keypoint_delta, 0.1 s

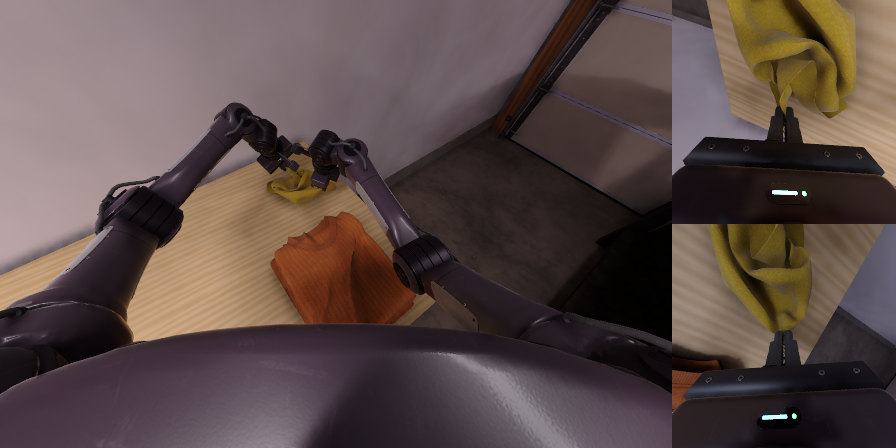R -39 572 512, -6 95 29, 35 -25 90, 2. L -180 565 586, 4 91 42, -70 32 -63, 2. Base. Head 0 58. Camera 1444, 0 85 52, 100 0 0

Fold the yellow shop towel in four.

R504483495508494519500494512 L494484489499498505505493511 B500500500
